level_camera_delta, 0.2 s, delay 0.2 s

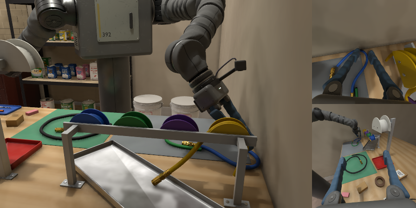R -486 131 763, 89 23 -39, -39 -1 -92, 124. L 212 280 545, 57 75 -33, -50 -1 -87, 28. Camera 1191, 0 32 95, 100 0 0

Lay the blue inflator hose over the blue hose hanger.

R500500500500500500500 L502501500500499499500
